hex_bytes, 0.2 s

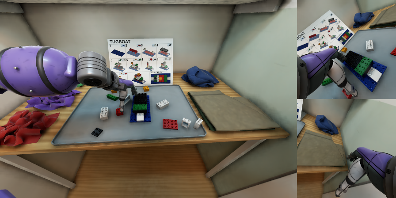R 451 205 160, 0 100 0, 48 0 88, 96, tips 15 -12 123, 21 106 124, 4 106 125, -13 107 122. L -91 296 348, 1 100 4, -36 4 -93, 96, tips 16 12 123, 23 -105 124, 6 -105 125, -10 -40 66. Base. Head 21 39. Camera 370, 0 63 77, 100 0 0

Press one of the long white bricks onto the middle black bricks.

8008008008008008000008008008008008008008008008008008008008008008008008008000007FC7A58118088308107FF83C803800800800800800800800800
